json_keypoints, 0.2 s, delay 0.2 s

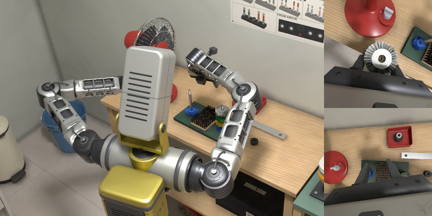R 596 5 173, 49 -3 -87, -7 -100 0, 47. L 481 255 88, 50 -1 -87, -1 -100 0, 56. Base. Camera -787 -562 1247, 68 40 -62, 42 -90 -11
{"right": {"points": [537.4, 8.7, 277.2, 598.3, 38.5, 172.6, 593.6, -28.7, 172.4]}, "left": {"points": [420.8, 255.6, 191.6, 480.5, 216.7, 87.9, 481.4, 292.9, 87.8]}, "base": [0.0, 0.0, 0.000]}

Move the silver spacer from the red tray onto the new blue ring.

{"right": {"points": [606.2, -74.1, 229.2, 663.8, -37.5, 125.0, 667.4, -104.7, 125.0]}, "left": {"points": [420.8, 255.4, 191.9, 480.7, 221.6, 88.1, 481.4, 287.8, 88.1]}}
